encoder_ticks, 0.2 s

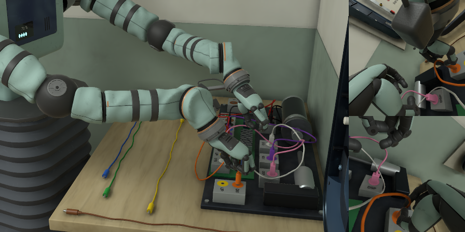R joints 61 9 -40 47 37 -65 82, 658 -35 910, 7 25 -97, 97 -26 0, 0, tips 15 31 90, 16 46 91, 5 37 57. L joints 61 22 -43 61 51 -52 15, 673 54 984, 33 5 -94, -74 63 -23, 11, tips 14 -23 91, 15 -56 92, 5 -37 62. Torso joints 331. Base. Camera 918 -997 1484, -37 84 -40, 91 41 1
2738,2154,1589,2578,2473,1307,2979,0,15,31,90,16,46,91,5,37,57,2742,2293,1554,2746,2633,1456,2221,11,14,-23,91,15,-56,92,5,-37,62,331,0,0,2048

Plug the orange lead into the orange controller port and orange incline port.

2738,2151,1586,2562,2471,1322,2972,0,15,33,89,16,44,90,5,37,55,2742,2292,1554,2743,2634,1458,2219,11,14,-23,90,14,-56,92,5,-37,62,331,0,0,2048
